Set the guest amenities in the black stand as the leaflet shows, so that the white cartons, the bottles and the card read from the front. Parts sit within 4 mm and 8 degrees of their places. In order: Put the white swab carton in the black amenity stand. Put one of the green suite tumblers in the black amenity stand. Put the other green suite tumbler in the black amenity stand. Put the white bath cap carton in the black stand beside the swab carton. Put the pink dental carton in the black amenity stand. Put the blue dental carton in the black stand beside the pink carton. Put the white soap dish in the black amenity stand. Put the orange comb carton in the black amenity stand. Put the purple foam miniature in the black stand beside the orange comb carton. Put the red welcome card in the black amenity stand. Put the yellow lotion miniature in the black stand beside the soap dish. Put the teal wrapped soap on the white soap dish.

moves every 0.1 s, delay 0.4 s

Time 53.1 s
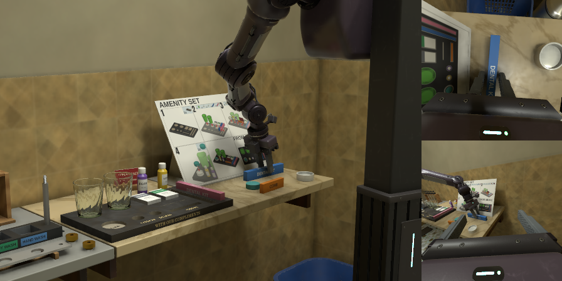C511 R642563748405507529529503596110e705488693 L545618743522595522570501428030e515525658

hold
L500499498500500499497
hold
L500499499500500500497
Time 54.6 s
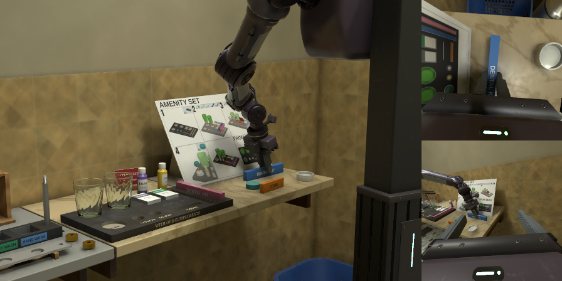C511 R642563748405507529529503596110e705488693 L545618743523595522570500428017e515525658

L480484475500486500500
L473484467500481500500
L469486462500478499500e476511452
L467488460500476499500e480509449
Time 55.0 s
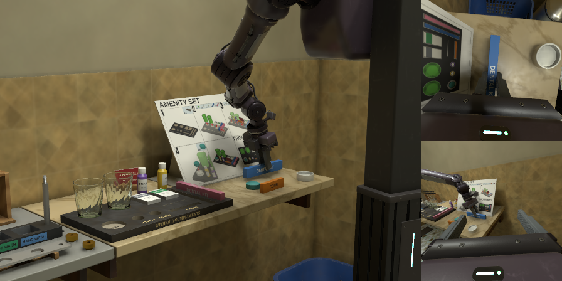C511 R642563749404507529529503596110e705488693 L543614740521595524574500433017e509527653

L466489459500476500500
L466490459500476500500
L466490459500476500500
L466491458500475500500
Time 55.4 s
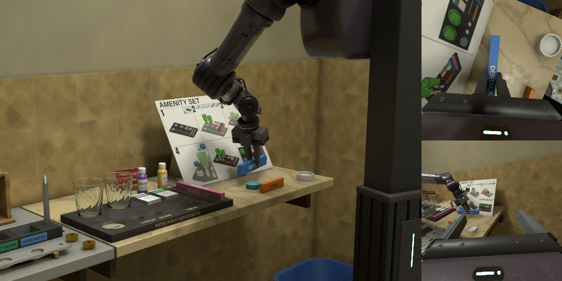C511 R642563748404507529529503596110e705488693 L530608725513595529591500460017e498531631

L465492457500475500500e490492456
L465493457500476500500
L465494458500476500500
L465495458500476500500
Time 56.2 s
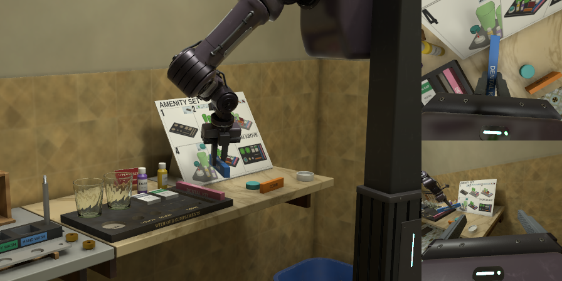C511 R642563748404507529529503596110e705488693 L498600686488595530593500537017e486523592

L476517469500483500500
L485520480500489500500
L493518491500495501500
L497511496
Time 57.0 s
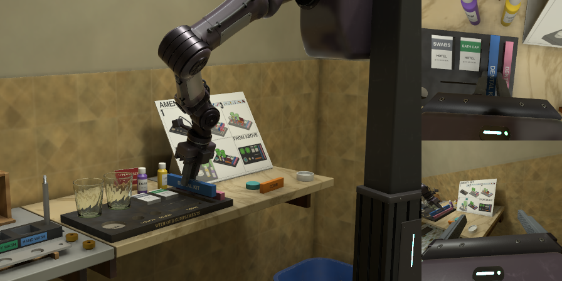C511 R642563748405507529529503596110e705488693 L481610665477595523570500572017e484512578

L501503499499500499500
L501506499
L501507499
L500508499
L500508499
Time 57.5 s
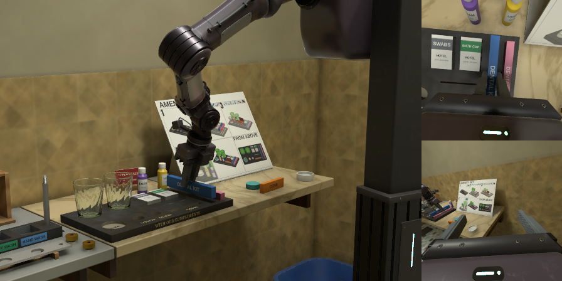C511 R642563748405507529529503596110e705488693 L481611665477595522570500572017e484513578

L499507499
L499505498
L500504499
hold
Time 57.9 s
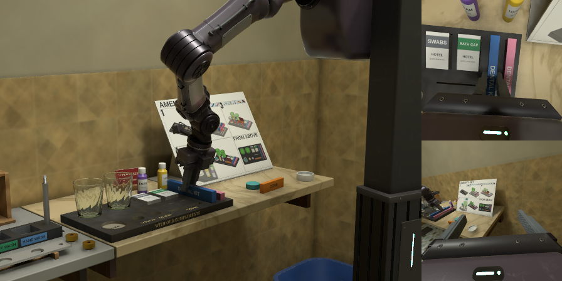C511 R642563748405507529529503596110e705488693 L481614665477595522570500572018e485515579

hold
hold
L499500499
L499498500
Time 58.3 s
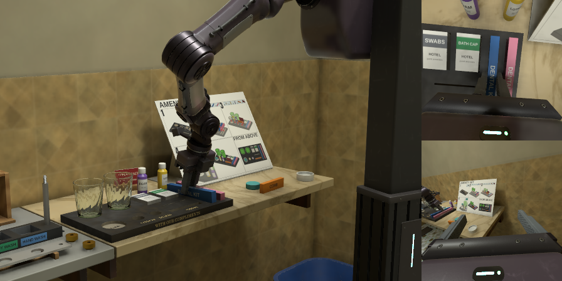C511 R642563748404507529529503596110e705488693 L481615665477595522570500572017e486515579

L498497500
L499498500
L500500500502500501500
L500502499503500503500
L500503498503500504500
L500503499503500503500
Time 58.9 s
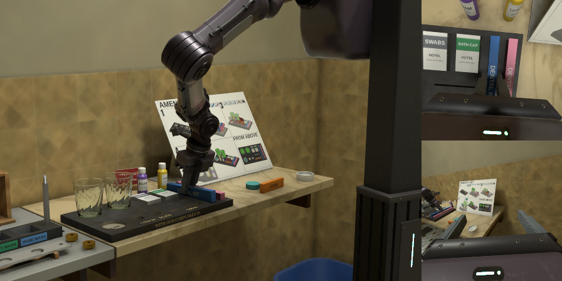C511 R642563748405507529529503596110e705488693 L481615665477595522570500572017e485515579

hold
L500500499500500501500
hold
hold
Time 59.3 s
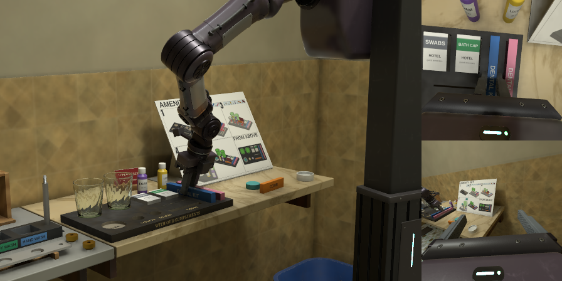C511 R642563748405507529529503596110e705488693 L481616666473593526570500572017e486514578

L500500499500500500508
hold
hold
hold
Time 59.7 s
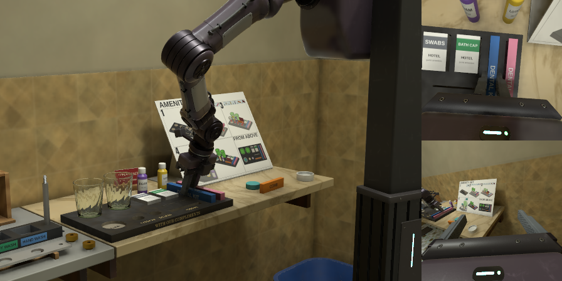C511 R642563748405507529529503596110e705488693 L481616666472593526570501572017e486515578

hold
hold
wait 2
L500491499
L502482500
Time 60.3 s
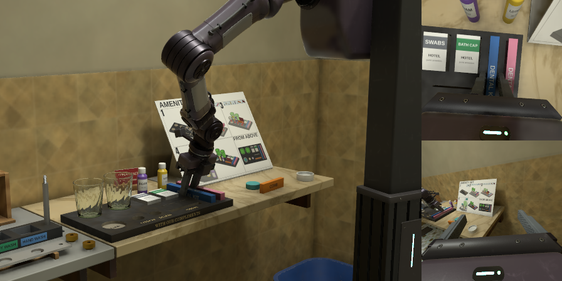C511 R642563748405507529529503596110e705488693 L481616666472593526570501572025e486515578

L509476504499503500500
L519476511499506499500
L530480521498510499500
L539488526497513499500
L543493529497514499500
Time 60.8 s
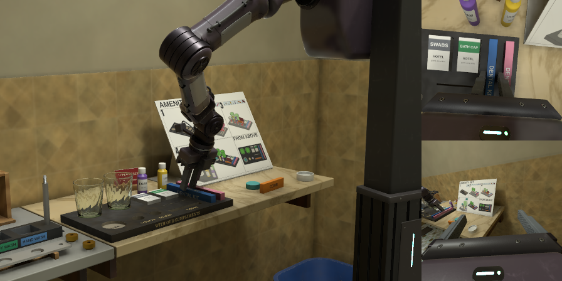C511 R642563748405507529529503596110e705488693 L483610666473593526571501570025e484512578

L544496529498514499500e517530524
L544498529498515499500e518528526
L544499528498515499500e518525529
L544500529499514499500e517522532
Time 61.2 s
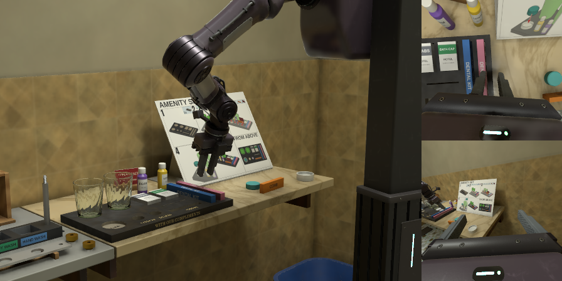C511 R642563748405507529529503596110e705488693 L498604677479594527582502557025e487521584

L544501529499514499500e517520533
L544501529500515499500e517517534
L544501529500515499500
L544502529500515498500
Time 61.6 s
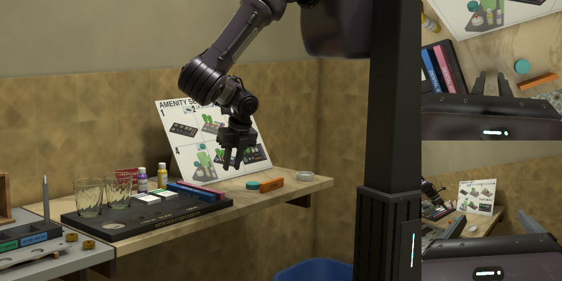C511 R642563748405507529529503596110e705488693 L518603691486595528593503537025e495532597

L544502528500515499500
L544502528501514499500
L544502529501514499500
L543503529501515499500e521501537
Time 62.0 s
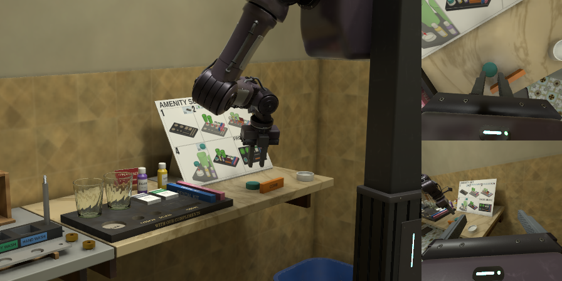C511 R642563748405507529529503596110e705488693 L538604704494595529599502515025e502538612

L543503528501515499500e522498536
L541504526502513499500e521495534
L537505524502512499500e520494532
L529507518502510499500
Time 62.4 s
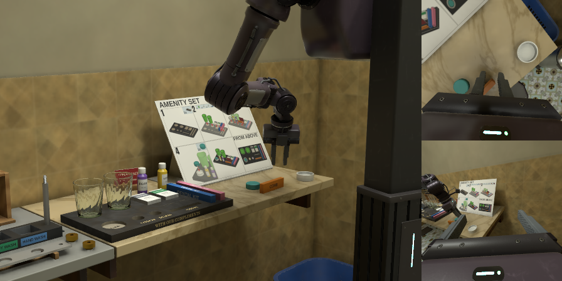C511 R642563749405507529529503596110e705488693 L559606719503595530599501489025e510539629

L520507513502507500500
L510504506
hold
L499499498500500499500
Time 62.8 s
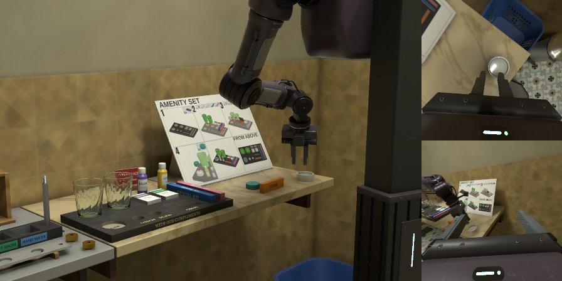C511 R643563749405507529529503596110e705488693 L573609729508595531597500474025e519537642

hold
hold
L500500499500500500540
L500499499500500500540
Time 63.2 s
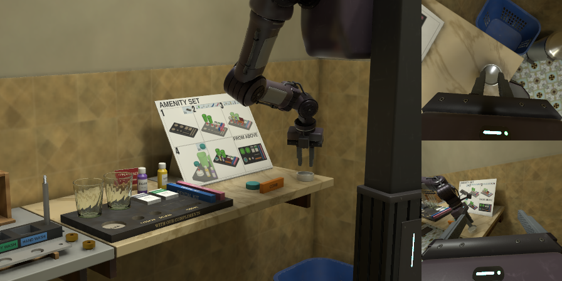C511 R642563748405507529529503596110e705488693 L576610731509594532596500471025e520536645

L500499499500500500540
L499499499500500500540
L499499499500500500540
L499499499501500500531
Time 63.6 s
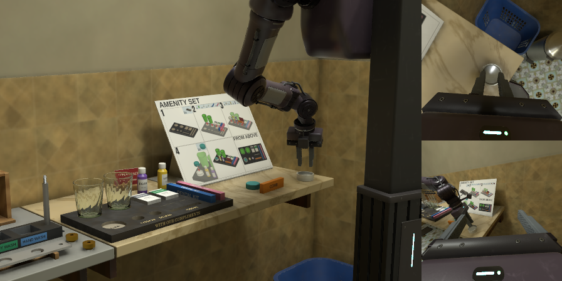C511 R642563749405507529529503596110e705488693 L576610731509594532596500471025e520536645

hold
L500499498500500500500
hold
hold
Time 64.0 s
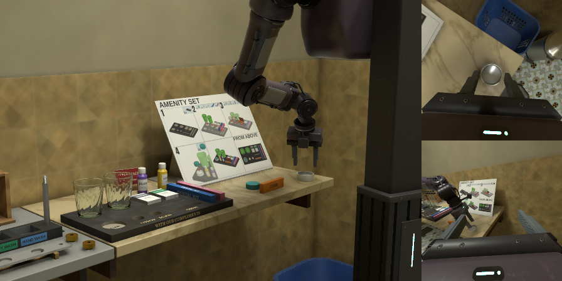C511 R642563748405507529529503596110e705488693 L576610731509594532596500471065e520536645

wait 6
L499501499
L499506499
L499512498
L500515498
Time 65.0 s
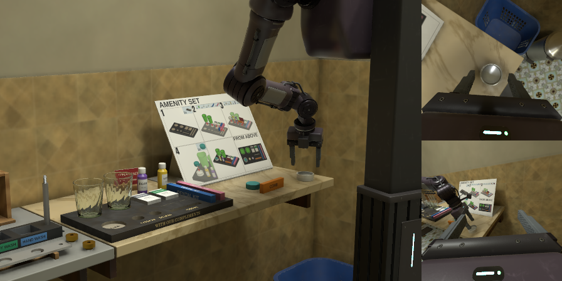C511 R642563748405507529529503596110e705488693 L576610730509594532596500471070e520536645

L500516499
L500513499
L499509498
L499504499
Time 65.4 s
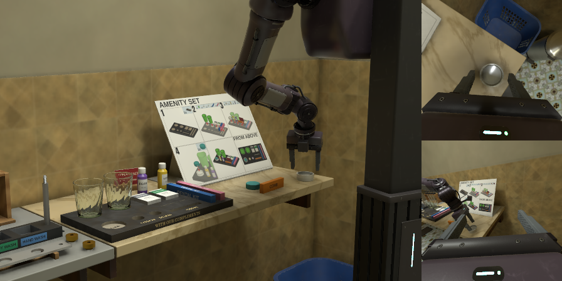C511 R642563748405507529529503596110e705488693 L576615730509594532596500471070e521536645

hold
hold
L500499498500500500460
L500499498500500500460
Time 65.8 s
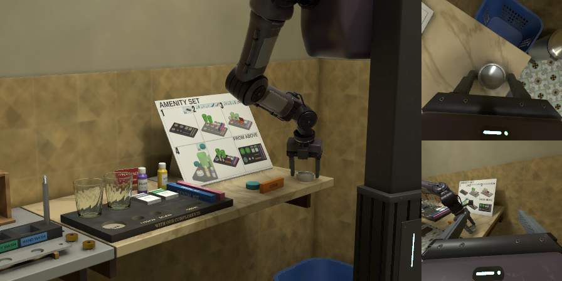C511 R642563748405507529529503596110e705488693 L576619730509594532596500471070e522536646

L499499498500500500460
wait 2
L500499499501500500460
L500499499501500500490
L500500499500500500490
L500500499500500500490
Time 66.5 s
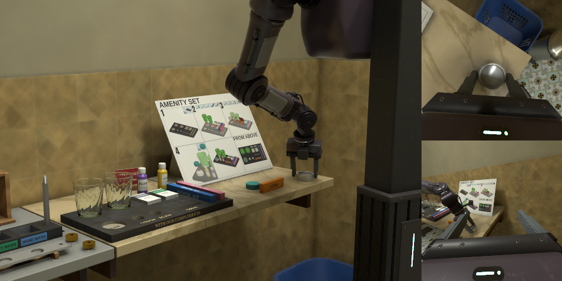C511 R642563748405507529529503596110e705488693 L576619730509594532596500471057e522536646

hold
hold
hold
hold
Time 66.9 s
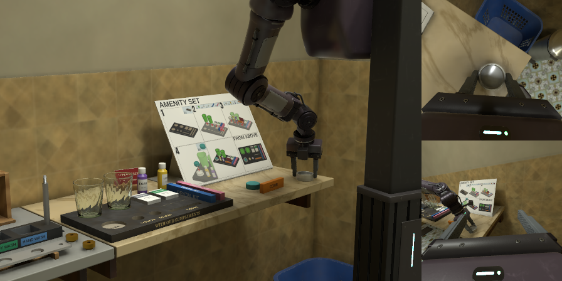C511 R642563748405507529529503596110e705488693 L576619730509594532596500471057e522536646

hold
L499492498
L497483496500498500500
L489477489500494500500
L480476481500490500500e485507476
L470479473500486500500e482509466
L464483467500483500500e481507462
L462487465500481500500e480504460
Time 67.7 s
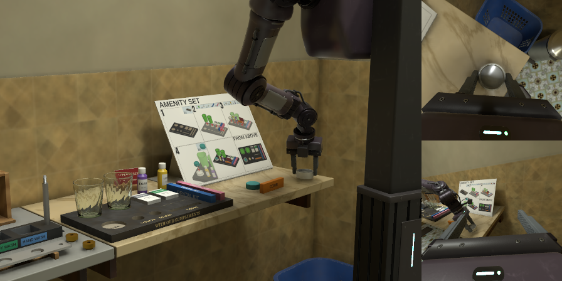C511 R643563749404507529529503596110e705488693 L574613728508594532597500475057e518537643

L462490465500481500500e482501461
L462493465500481500500e483498461
L462494465500481500500e484496462
L462495464500481501500e484493463
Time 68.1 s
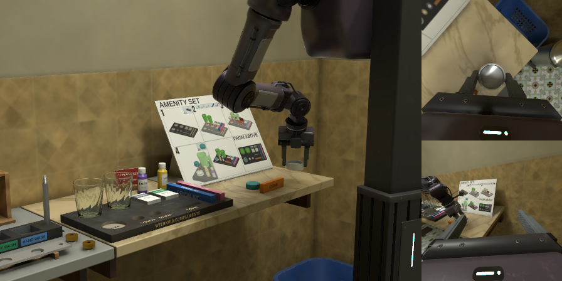C511 R642563748404507529529503596110e705488693 L560606715500594533600500499057e510539626

L461496464500482501500e485491463
L462497463500482500500
L462498463500481500500
L462498464500481500500
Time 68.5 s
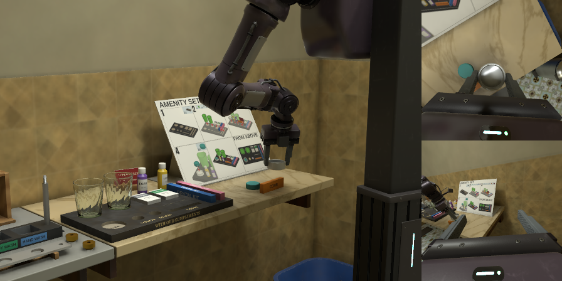C511 R642563748404507529529503596110e705488693 L545603702492594532597500524057e502537608

L462499464500481500500
L462499463500481500500
L462499464500481500500
L462500464500482500500e498481470
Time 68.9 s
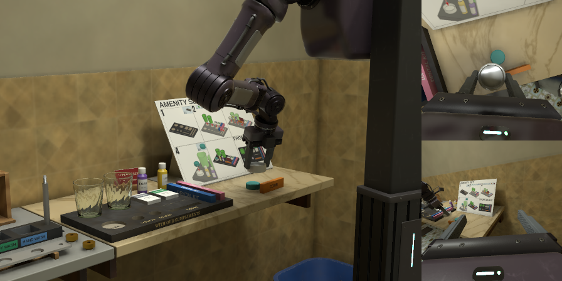C511 R642563748404507529529503596110e705488693 L528602686483594529586500551057e495531592

L463500463500482501500
L463500463500481501500
L462500463500481500500
L463501463500481500500
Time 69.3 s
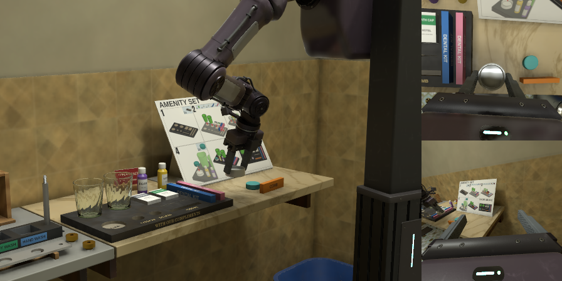C511 R642563748404507529529503596110e705488693 L509602669475594522566500575057e492522578

L463501463499481500500e501481481
L463501463499481500500e503483482
L463501462500481500500e501481485
L463501462500482501500e501482487
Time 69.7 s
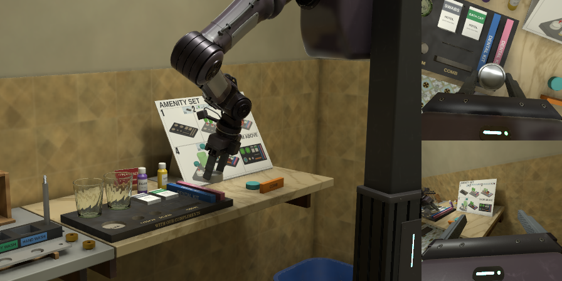C511 R642563748404507529529503596110e705488693 L495602655470594515545499590057e490511568

L463502463500482501500
L463502463500481500500
L464502463500481500500
L464503462499481500500
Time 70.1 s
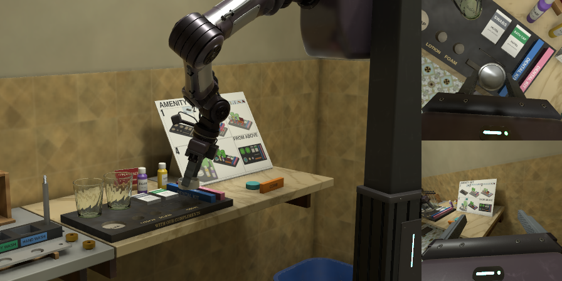C511 R642563748405507529529503596110e705488693 L477603637467594505514500599057e491503561

L464504462499481500500
L465505463500481500500
L466506464500482501500
L468507467500483501500
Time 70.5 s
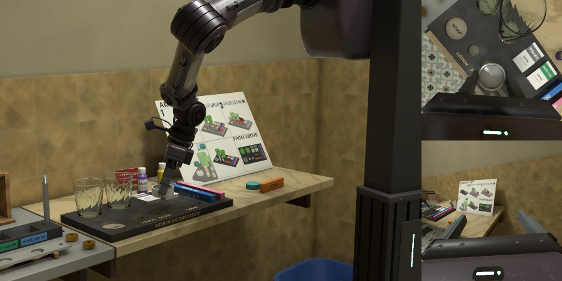C511 R642563748405507529529503596110e705488693 L461604621467594495485500599057e494499556

L472509471500485500500
L479511478500489500500
L487511486500493500500
L494506493
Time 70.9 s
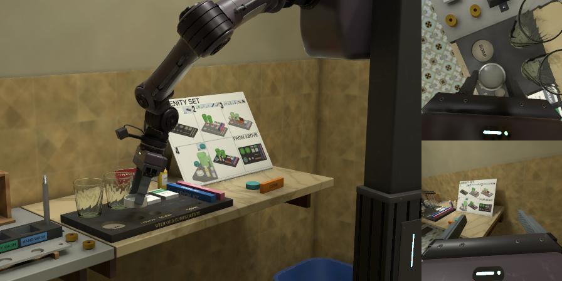C511 R642563748405507529529503596110e705488693 L446607605470594487458499591057e496501555

hold
hold
hold
hold
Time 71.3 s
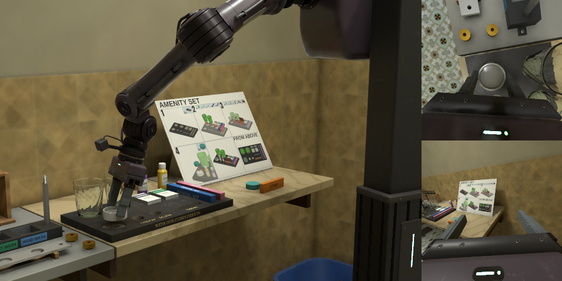C511 R642563748405507529529503596110e705488693 L439611598472595483448500585057e496504557

hold
hold
L501500500
hold
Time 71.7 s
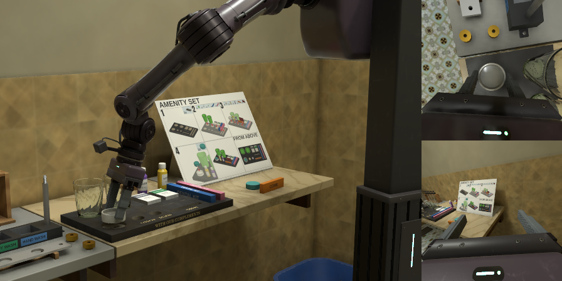C511 R642563748405507529529503596110e705488693 L439611598472594483448500585057e496504557

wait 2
L500502500
L500505500
L500506500
L501506499
L501505499
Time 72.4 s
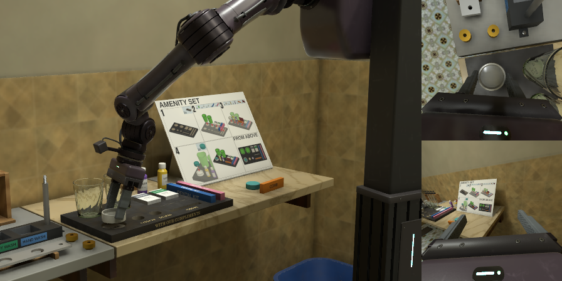C511 R642563748405507529529503596110e705488693 L439612599472594483448500585057e496504557

L501505499
L500504499
L500503499
hold
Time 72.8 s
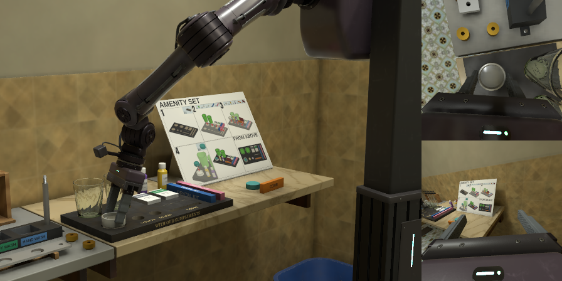C511 R642563748405507529529503596110e705488693 L439615599472594483448500585057e496506558

hold
hold
L501500499500500500515
hold
